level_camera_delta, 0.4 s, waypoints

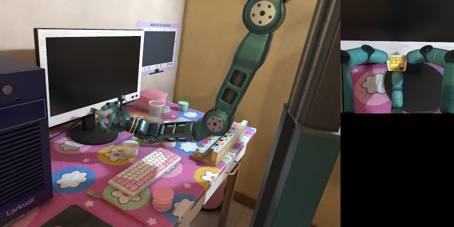R -245 397 960, -85 -1 53, 46 49 74, 33, tips 0 -25 136, 21 12 136, -22 12 136. Base. Camera 548, 4 36 93, 99 -11 0

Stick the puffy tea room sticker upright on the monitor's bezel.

R498501502499500500485t500501499i498497499m502497499 B500500500
